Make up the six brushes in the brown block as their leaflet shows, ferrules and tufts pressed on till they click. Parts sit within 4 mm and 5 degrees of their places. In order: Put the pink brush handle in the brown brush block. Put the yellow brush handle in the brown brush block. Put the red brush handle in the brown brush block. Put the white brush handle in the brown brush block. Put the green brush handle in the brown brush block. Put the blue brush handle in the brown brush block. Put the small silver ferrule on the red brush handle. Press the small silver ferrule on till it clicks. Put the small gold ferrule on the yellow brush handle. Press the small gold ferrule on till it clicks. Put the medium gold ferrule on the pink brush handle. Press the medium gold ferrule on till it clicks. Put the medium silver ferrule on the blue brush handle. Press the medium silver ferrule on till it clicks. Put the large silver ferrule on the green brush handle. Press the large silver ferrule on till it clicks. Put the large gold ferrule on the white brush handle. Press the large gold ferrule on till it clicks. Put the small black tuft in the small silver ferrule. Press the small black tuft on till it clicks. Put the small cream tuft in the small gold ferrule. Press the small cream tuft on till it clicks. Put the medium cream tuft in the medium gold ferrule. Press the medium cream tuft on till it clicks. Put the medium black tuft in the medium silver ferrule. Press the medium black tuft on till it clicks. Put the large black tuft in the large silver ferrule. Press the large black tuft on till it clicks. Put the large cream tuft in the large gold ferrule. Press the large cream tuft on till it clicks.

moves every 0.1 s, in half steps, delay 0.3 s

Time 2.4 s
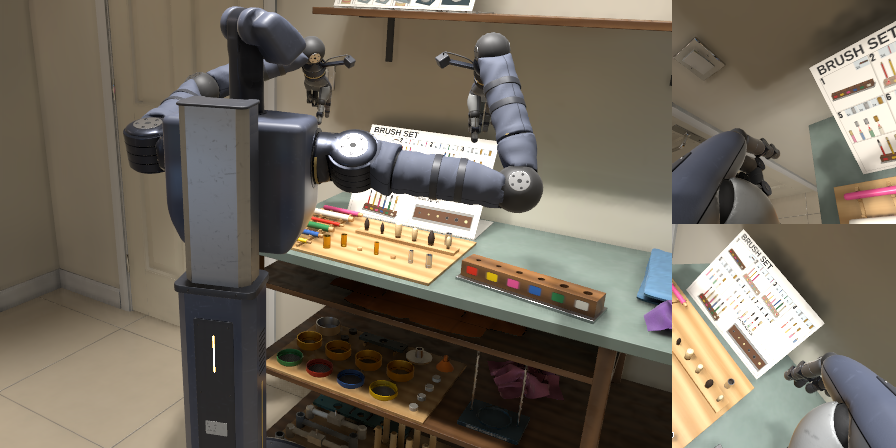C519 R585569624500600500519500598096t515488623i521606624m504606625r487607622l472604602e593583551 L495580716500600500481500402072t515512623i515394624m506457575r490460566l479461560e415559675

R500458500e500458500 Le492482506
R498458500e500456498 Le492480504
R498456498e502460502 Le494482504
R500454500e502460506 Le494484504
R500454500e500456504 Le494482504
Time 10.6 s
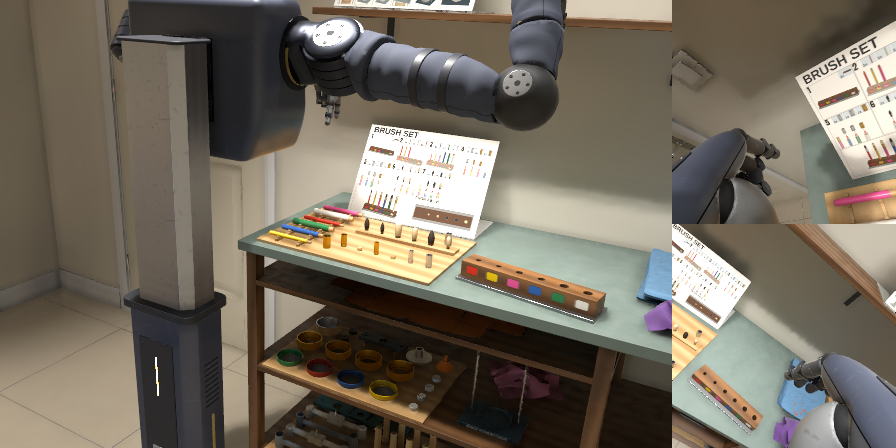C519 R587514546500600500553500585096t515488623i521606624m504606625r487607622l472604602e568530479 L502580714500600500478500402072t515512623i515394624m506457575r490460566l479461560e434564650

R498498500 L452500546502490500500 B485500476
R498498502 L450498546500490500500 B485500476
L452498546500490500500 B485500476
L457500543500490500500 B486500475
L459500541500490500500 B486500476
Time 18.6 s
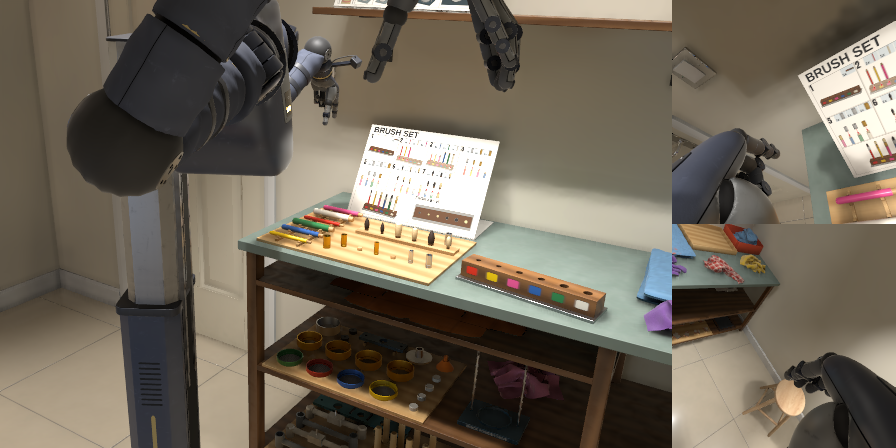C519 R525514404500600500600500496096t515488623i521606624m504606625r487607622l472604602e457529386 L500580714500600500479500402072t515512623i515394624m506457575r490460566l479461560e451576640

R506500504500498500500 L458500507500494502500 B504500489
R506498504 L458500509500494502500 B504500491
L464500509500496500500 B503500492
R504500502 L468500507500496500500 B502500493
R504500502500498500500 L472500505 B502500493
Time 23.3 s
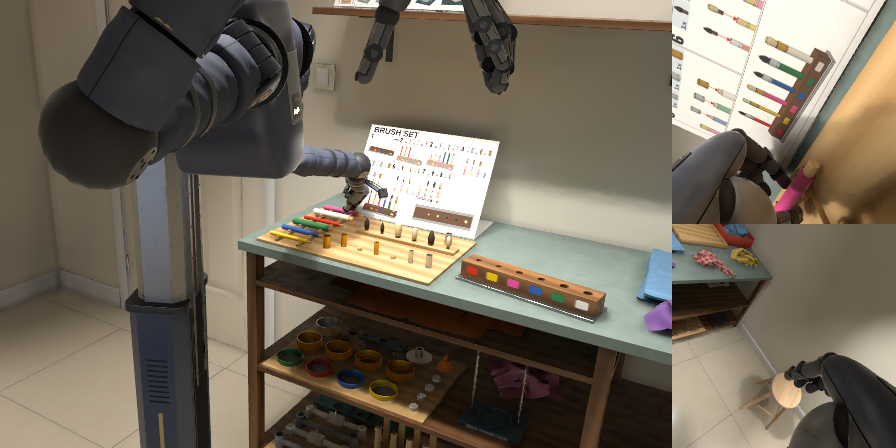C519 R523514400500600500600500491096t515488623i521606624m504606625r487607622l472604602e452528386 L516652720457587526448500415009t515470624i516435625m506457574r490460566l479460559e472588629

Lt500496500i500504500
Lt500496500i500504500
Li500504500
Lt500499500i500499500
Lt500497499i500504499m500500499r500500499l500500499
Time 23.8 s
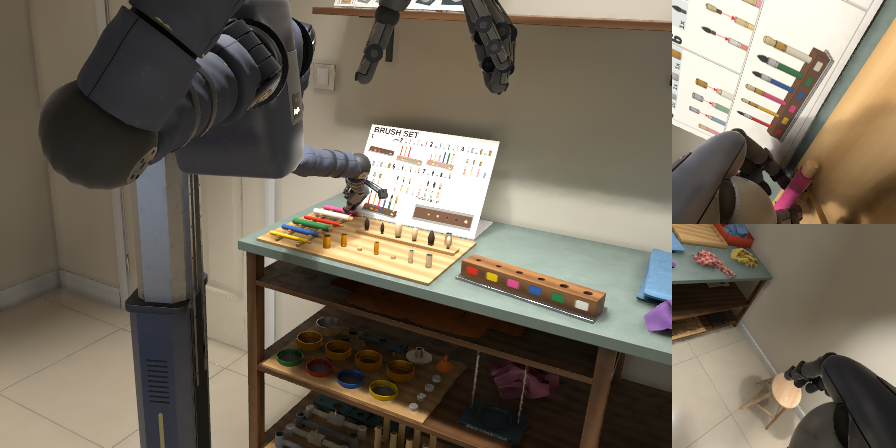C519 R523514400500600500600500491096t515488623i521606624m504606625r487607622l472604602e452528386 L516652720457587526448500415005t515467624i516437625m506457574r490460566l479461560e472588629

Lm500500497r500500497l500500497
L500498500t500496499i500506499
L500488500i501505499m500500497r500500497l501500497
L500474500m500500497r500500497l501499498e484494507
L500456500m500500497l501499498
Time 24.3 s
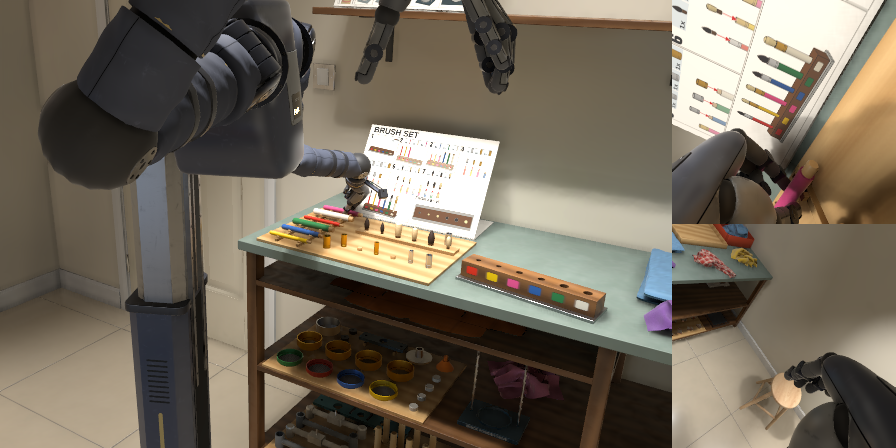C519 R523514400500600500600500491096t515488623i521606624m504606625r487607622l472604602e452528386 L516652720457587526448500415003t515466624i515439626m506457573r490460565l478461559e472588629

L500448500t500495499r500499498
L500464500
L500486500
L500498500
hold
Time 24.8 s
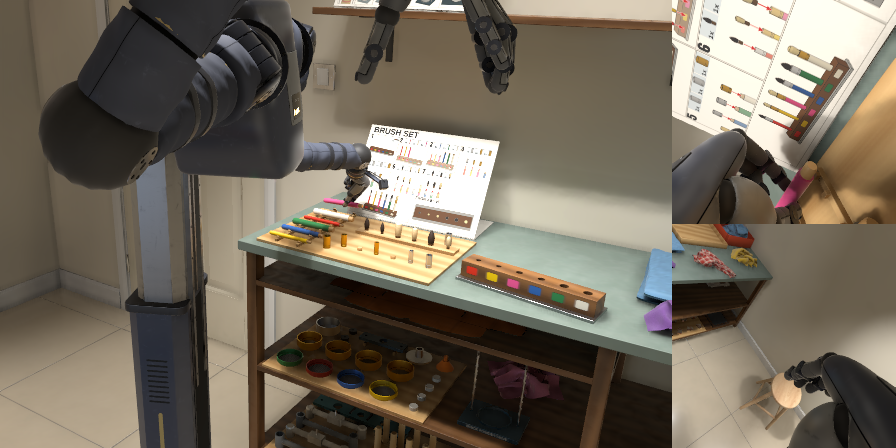C519 R523514400500600500600500491096t515488623i521606624m504606625r487607622l472604602e452528386 L516644720457587526448500415003t515466624i516439626m507456569r490460561l479460555e468586630

L502498498
L513476484498500498500
L527456467496502498500
L544452446490504492500
L556460430484506489500
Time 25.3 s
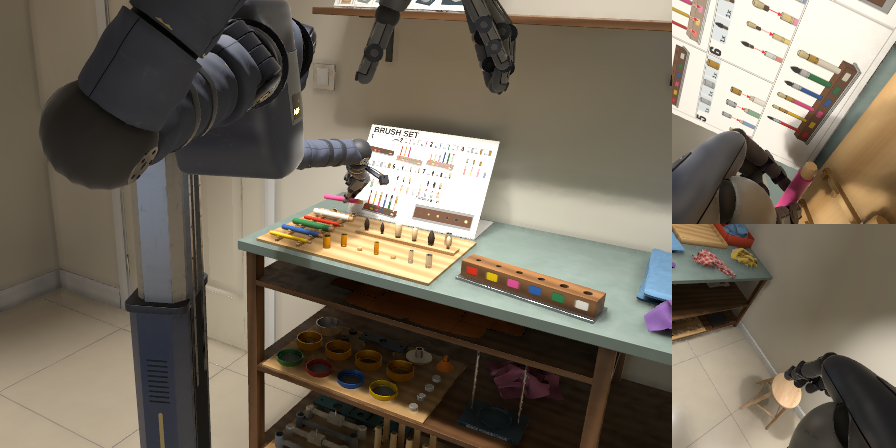C519 R523514400500600500600500491096t515488623i521606624m504606625r487607622l472604602e452528386 L516642719457587526448500415003t515466624i516439626m507456568r490459561l479460555e468586631

L563470422479508485500
L565476422477510483500
L565480422475510483500
L565482422473510481500
L565484422473512479500
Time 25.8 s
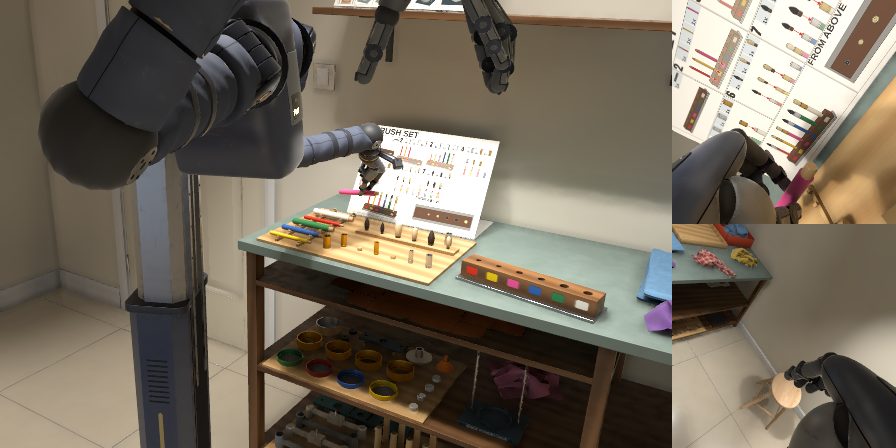C519 R523514400500600500600500491096t515488623i521606624m504606625r487607622l472604602e452528386 L529631704466592518444496417003t515466624i516439626m507456568r490459561l479460555e467588627

L565484422471512479500
L563486422471512479500
L561488426471512477500t501495499m500500499
L560490426471512477500
L560490428471512479500
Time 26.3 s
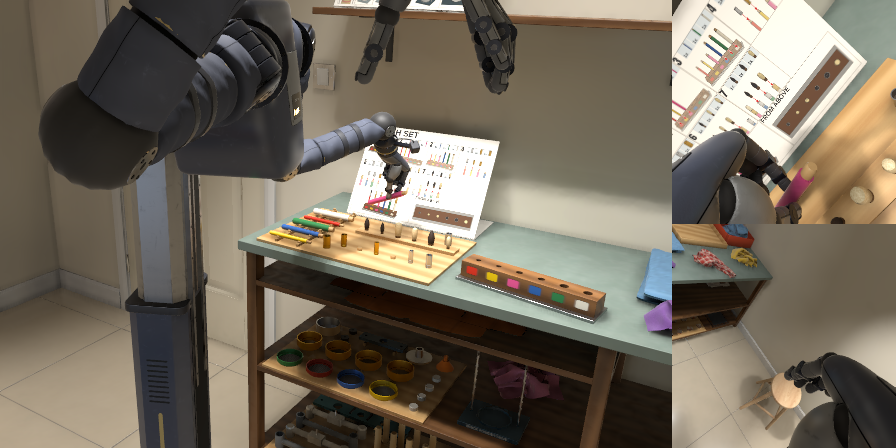C519 R523514400500600500600500491096t515488623i521606624m504606625r487607622l472604602e452528386 L547627682484599498434488426003t515466624i516439626m507456568r490459561l479460555e472592623

L560492428471512479500
L560492430471512479500
L560494430471510477500
L560494428471510477500
L562494428471512479500
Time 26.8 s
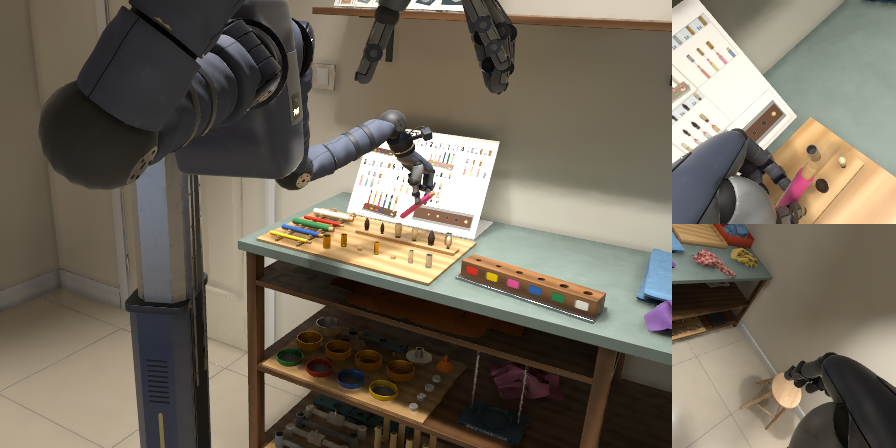C519 R523514400500600500600500491096t515488623i521606624m504606625r487607622l472604602e452528386 L565624661503596473423485438003t515466625i516439626m507456568r490459561l479460555e480595617

L563494426471512479500
L563496424473512477500
L565496422473512477500
L565496422473510479500
L567496422473510481500
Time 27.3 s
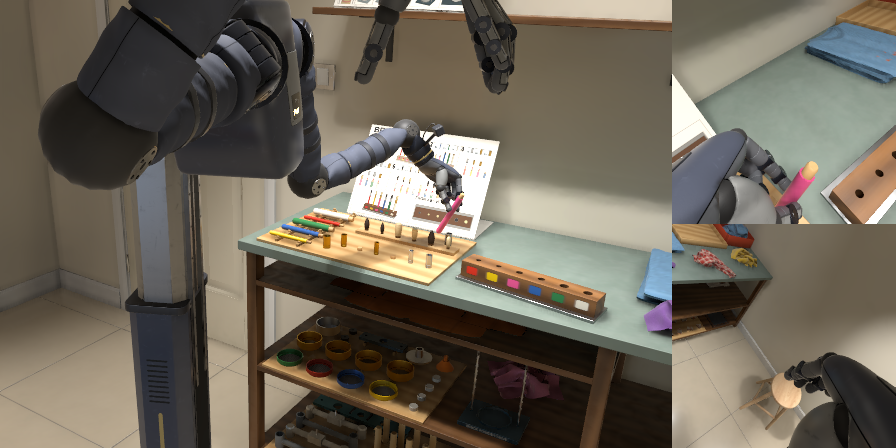C519 R523514400500600500600500491096t515488623i521606624m504606625r487607622l472604602e452528386 L584621638518582445413487452003t515466625i516439626m507456568r490459561l479460555e491598608

L567498420475510481500
L567500422477508483500
L561502426481508485500
L556504434486506486500e528492487
L542510447490504490500e518494493
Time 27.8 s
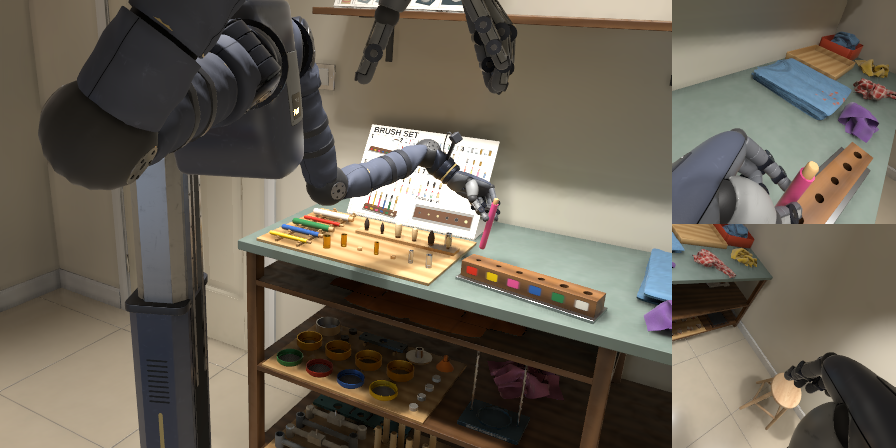C519 R523514400500600500600500491096t515488623i521606624m504606625r487607622l472604602e452528386 L601620618525564427407493463003t515466625i516439626m507456568r490459561l479460555e501599601

L529514465494502494500
L515510481496500498500
hold
hold
hold
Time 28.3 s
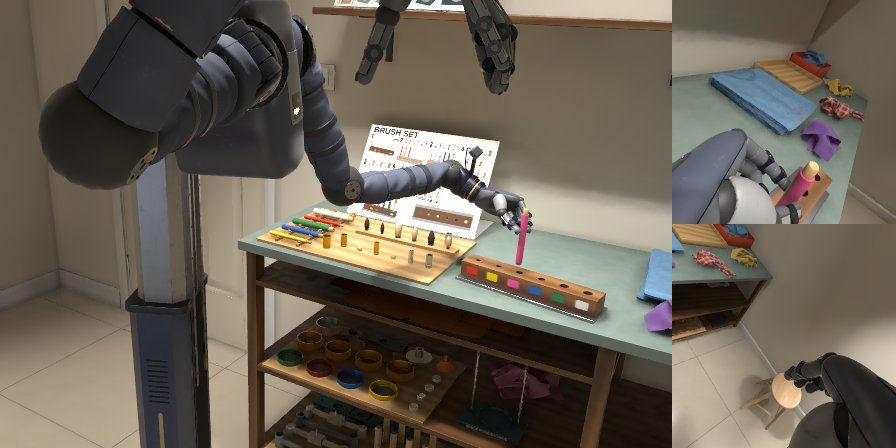C519 R523514400500600500600500491096t515488623i521606624m504606625r487607622l472604602e452528386 L614622601526551418405499469003t515466625i516439626m507456568r490459561l479460555e509597596

hold
L498506502
L498510502500500502500
L498512502
L498510500
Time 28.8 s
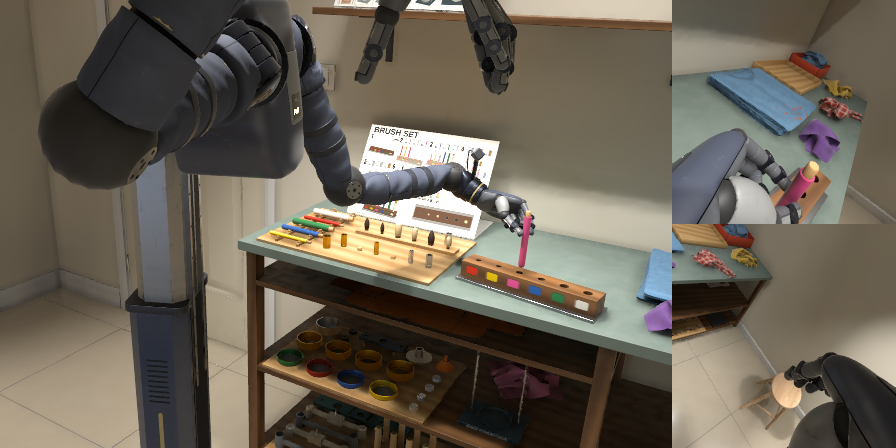C519 R523514400500600500600500491096t515488623i521606624m504606625r487607622l472604602e452528386 L615622601527551418405498468003t515466625i516439626m507456568r490459561l479460555e509597595

L500508500
L500508500
L500508502
L500510502
L500506500
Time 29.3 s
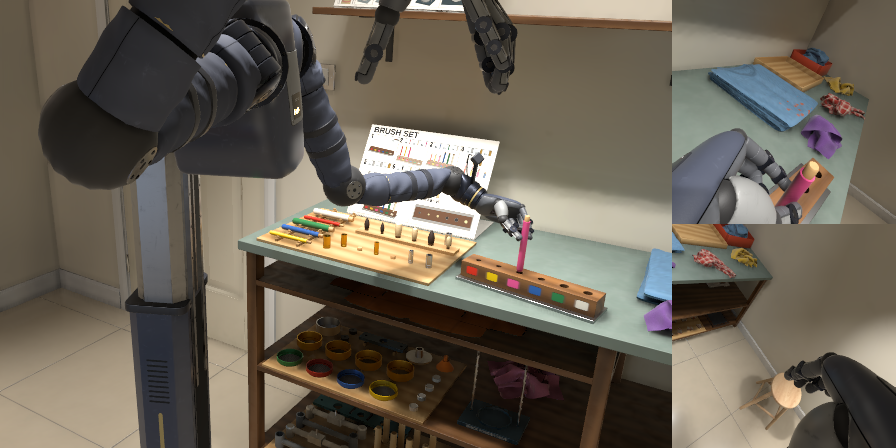C519 R523514400500600500600500491096t515488623i521606624m504606625r487607622l472604602e452528386 L615625601526551418405497468003t515466625i516439626m507456568r490459561l479460555e509597595

hold
hold
L500510500
L500522500
L500530500
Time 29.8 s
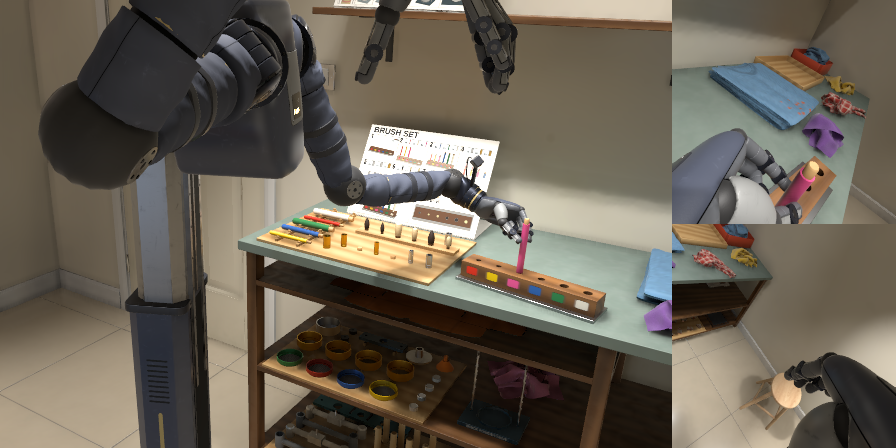C519 R523514400500600500600500491096t515488623i521606624m504606625r487607622l472604602e452528386 L615627601526551418405497468003t515466625i516439626m507456568r490459561l479460555e509597595

L500534500
L500530500
L500520500t501496499i500503499
L498510500t500499500i500501500
Lt500501500i500499500
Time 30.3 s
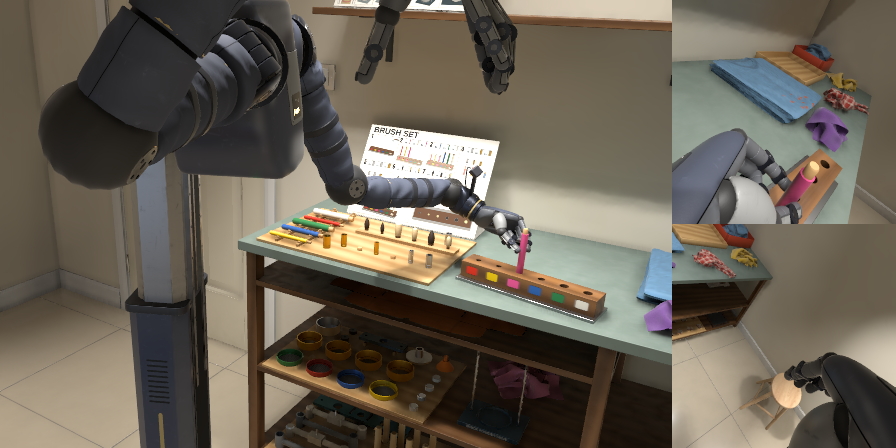C519 R523514400500600500600500491096t515488623i521606624m504606625r487607622l472604602e452528386 L615633601526551418405497468003t515466625i516439626m507456568r490459561l479460555e511596596

Lt500502500i500498500
L500500500t500503500i500497500
Lt500504500i500496500
Lt500505500m500500502r500500502l500500502
Li499498500m500500505l500501503
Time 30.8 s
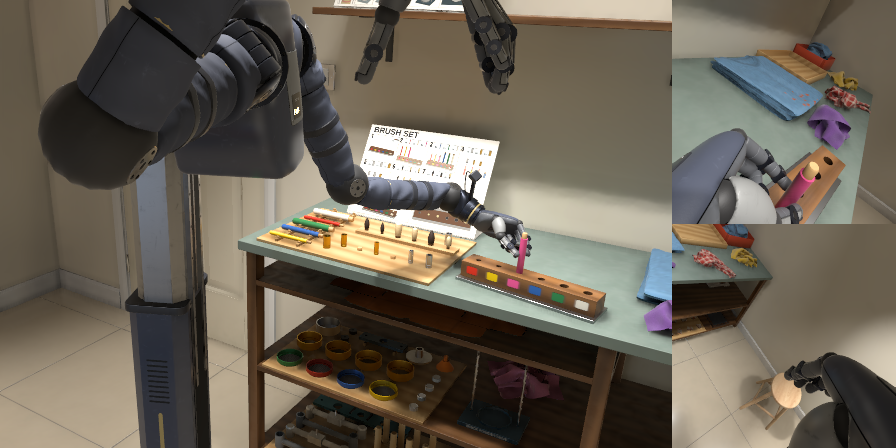C519 R523514400500600500600500491096t515488623i521606624m504606625r487607622l472604602e452528386 L615635601526551418405497468006t515468625i516438626m507456568r490459561l479460555e511596596

Lm500500505r500500502
Lm500501503r500500502l500501503
Lm500500502r500500502
Lr500500502
Lr500500502
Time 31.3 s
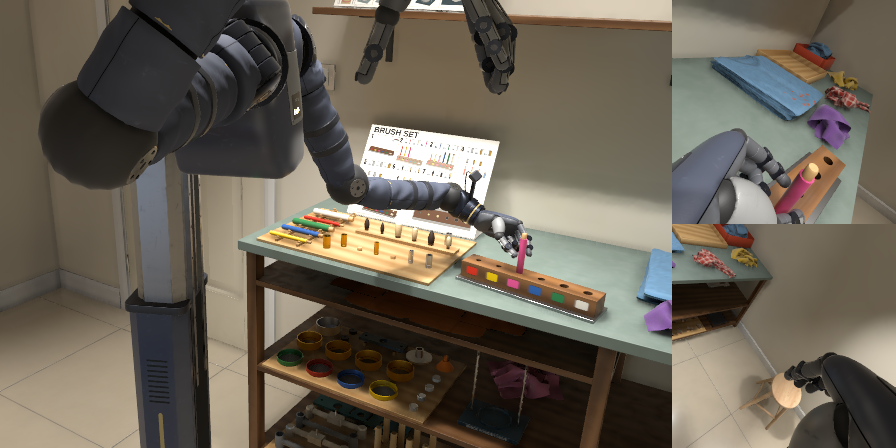C519 R523514400500600500600500491096t515488623i521606624m504606625r487607622l472604602e452528386 L615635601526551418405497468013t515473625i515434626m507457573r490459563l479461558e511596596

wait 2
L496492510t500502500i500498500
L493482520
L491470532
L483462539t500499500i500500499
L457466537504500502500
L427476535506498506500
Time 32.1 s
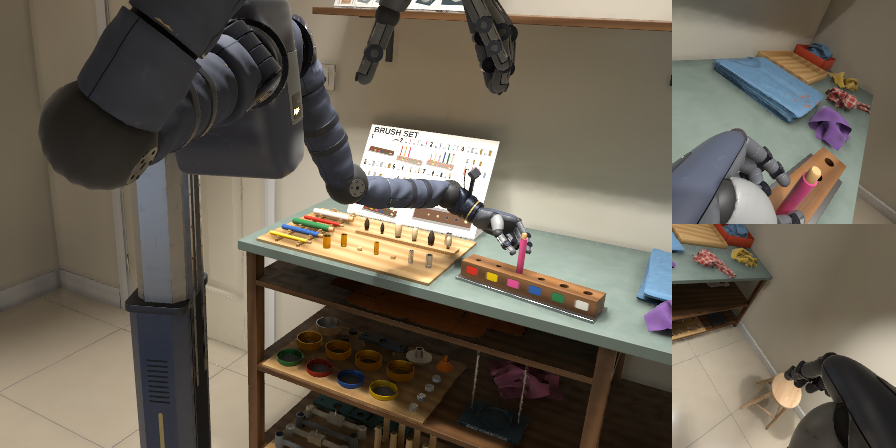C519 R523514400500600500600500491096t515488623i521606624m504606625r487607622l472604602e452528386 L614633603526551418405497468015t515474625i515432626m507457574r490459566l478461560e510596597

L407486535512494510500
L399492537518492513500
L399498537523492517500
L399500537523490521500e416508503
L401502537525490521500
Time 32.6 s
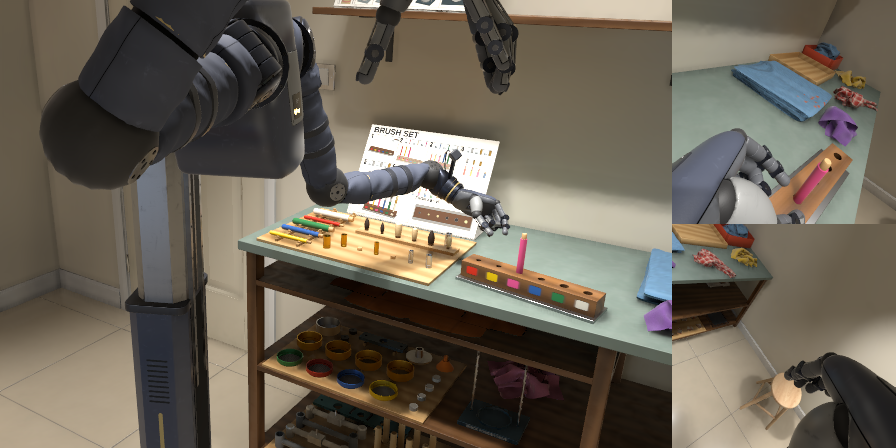C519 R523514400500600500600500491096t515488623i521606624m504606625r487607622l472604602e452528386 L600626613526557422406495465014t515473625i515432625m507457574r490459566l478461560e497600601

L403504535527490521500
L407504535529490523500
L409504533529488523500
L413504531527488523500
L415506531527488523500e432484506
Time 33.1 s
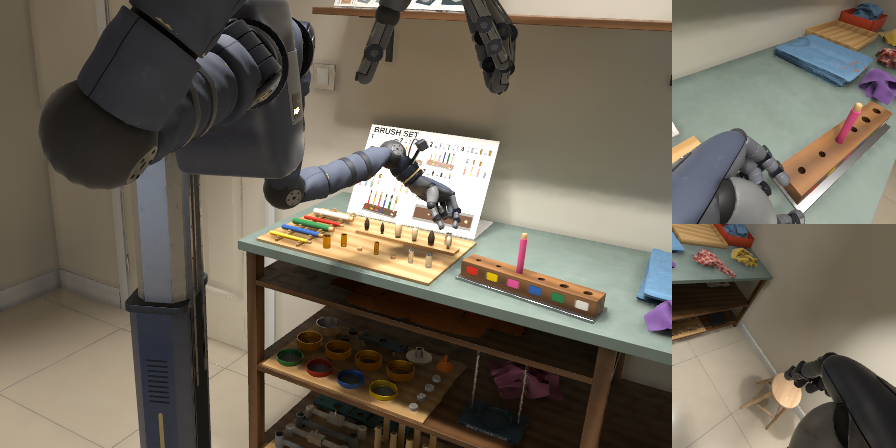C519 R523514400500600500600500491096t515488623i521606624m504606625r487607622l472604602e452528386 L572627624521578440412488454014t515473625i515432625m507457574r490459566l478461560e473602602

L417506531529490523500e426476515
L417506531529490521500e432476506
L417506531529488521500e440478498
L417508529527488523500e436468510
L417510529527488523500e438466508
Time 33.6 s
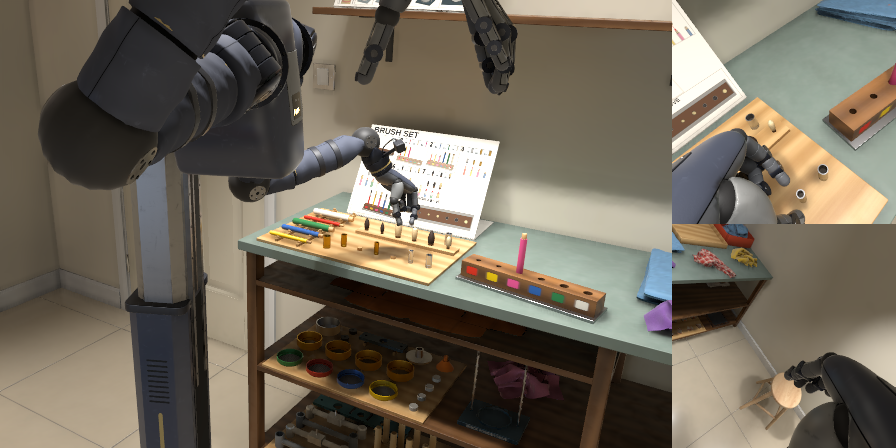C519 R523514400500600500600500491096t515488623i521606624m504606625r487607622l472604602e452528386 L545629634506595468422485440014t515473625i515432625m507457574r490459566l478461560e450596603

L417510533529488523500e438462508
L415512531529488523500e440460506
L413512533529490523500e444462498
L409516533527488523500e444456502
L407518535527488521500e448458496
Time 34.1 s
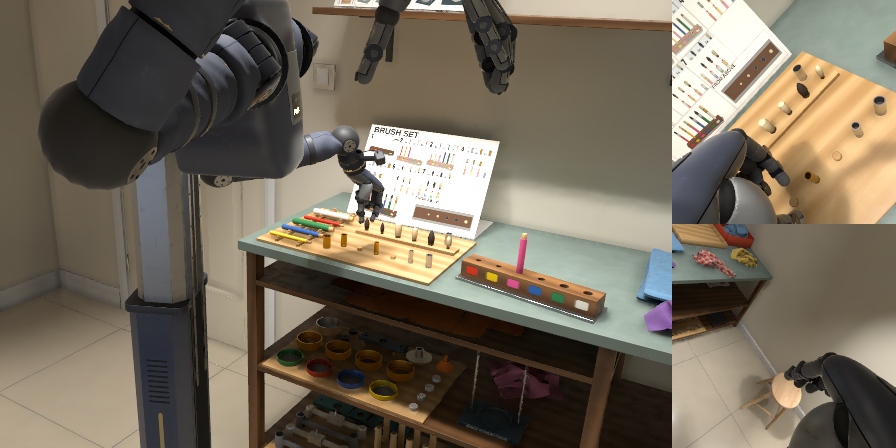C519 R523514400500600500600500491096t515488623i521606624m504606625r487607622l472604602e452528386 L524631643490599491432487428014t515473625i515432625m507457574r490459566l478461560e436589604

L405520537527490521500e455470478
L405524535525490521500e463480465
L413528533523490517500e471484465
L425532529518492513500
L445538522514496512500
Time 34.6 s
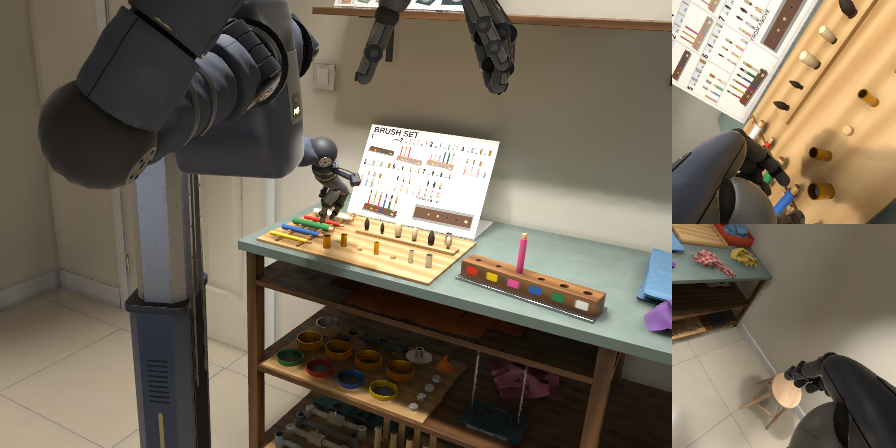C519 R523514400500600500600500491096t515488623i521606624m504606625r487607622l472604602e452528386 L498635653470594514442494419014t515473625i515432625m507457574r490459566l478461560e422579602

L466538513508496508500
L484524505504498504500
hold
L500500500
hold
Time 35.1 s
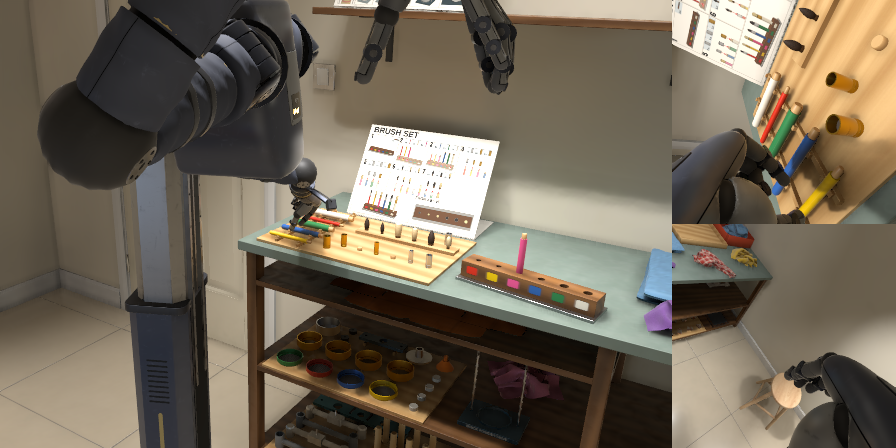C519 R523514400500600500600500491096t515488623i521606624m504606625r487607622l472604602e452528386 L480644660458587525448499415014t515473625i515432625m507457574r490459566l478461560e418577594

L500502500t500497500i500502501
L502514500i500503501
L502526500i499500500
L502530500t500494499i500505499m500500499r500500499l501500499
L500526500t500499500i500502500m499500501r500501500l501500500
L500518500t500501500
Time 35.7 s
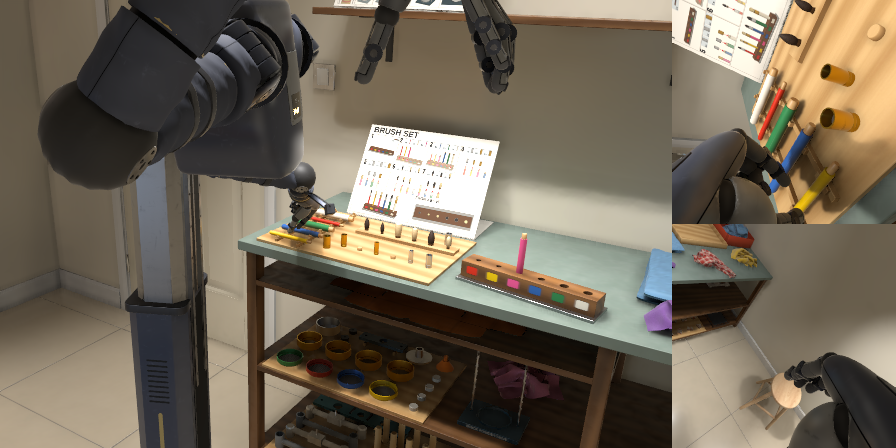C519 R523514400500600500600500491096t515488623i521606624m504606625r487607622l472604602e452528386 L479646660457587526448500415011t515471625i515434626m507457574r490459566l478461560e418578594

L500512500m500500501
L500506500
hold
hold
Lt500494500i501506500
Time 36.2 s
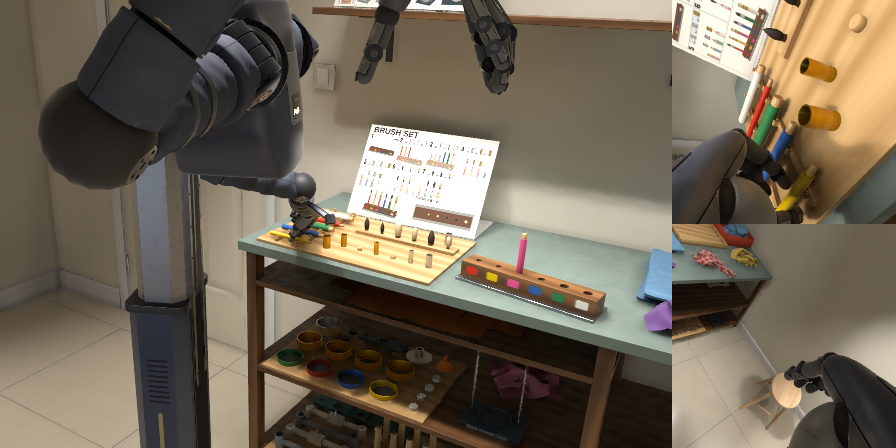C519 R523514400500600500600500491096t515488623i521606624m504606625r487607622l472604602e452528386 L480652660457587526448500415009t515470625i515436626m506457574r490460566l479461559e420580593

hold
Lt500494500i501507500
Lt500495500i500502500
Lt500499499i500504499
Lt501495498i501507497m500500498r500499499l500500499
L498494500i501507498m500500497r500500497l500500498
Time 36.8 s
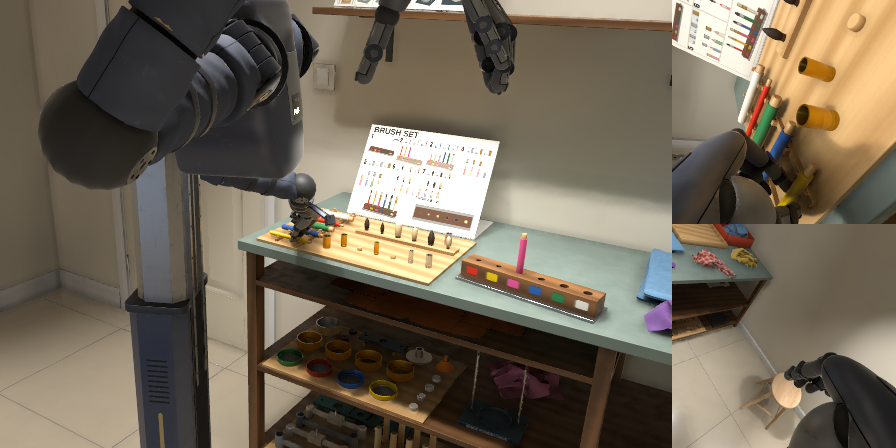C519 R523514400500600500600500491096t515488623i521606624m504606625r487607622l472604602e452528386 L480652660457587526448500415002t515465625i516440626m507457574r490460566l479461559e420580593

L498484498m500500497l500500497
L500466498m500500497r500500497
L502448500m500500497l500499498e482478513
L500454502t500495499r500499498
L500478502
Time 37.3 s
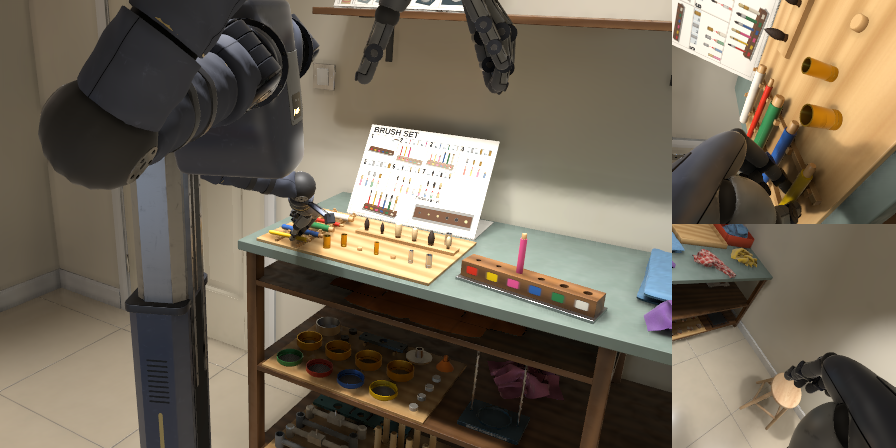C519 R523514400500600500600500491096t515488623i521606624m504606625r487607622l472604602e452528386 L479651660457586526448500415001t515465624i516442626m507457572r490460564l479461557e420580592

hold
L500500500
hold
L512490494
L536472485498502498500
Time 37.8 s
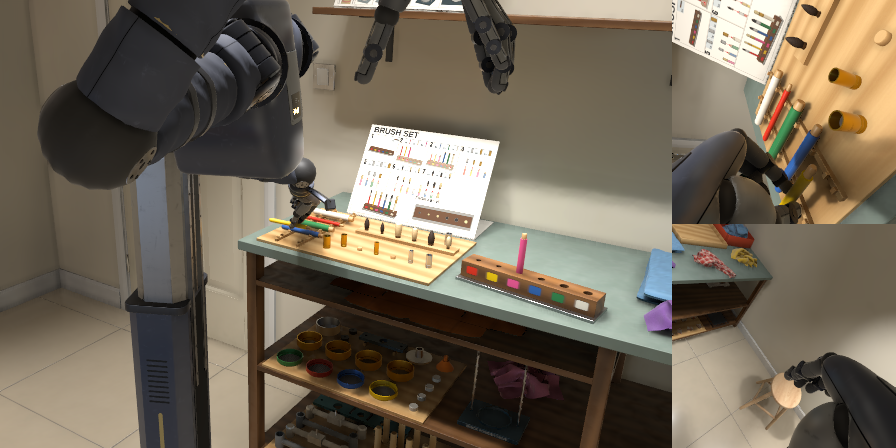C519 R523514400500600500600500491096t515488623i521606624m504606625r487607622l472604602e452528386 L479643660457587526448500415001t515465625i516442626m507457569r490459561l479460555e417576594

L559460478494504494500
L575456471488506490500
L585458467482508487500e529516541
L589460465477508483500e532510555
L587462465475510481500e536512549
